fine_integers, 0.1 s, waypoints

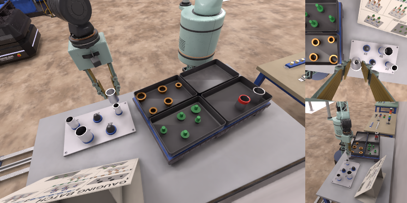R -714 -422 215, 2 0 -100, -100 0 -2, 44. Base. Camera -647 -920 666, 16 62 -77, 94 -32 -7
-71445,-42168,21510,-22144,22047,-230,4435,0,0,0

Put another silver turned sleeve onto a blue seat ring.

-76698,-41186,20336,-22216,22176,35,3515,-46,0,0
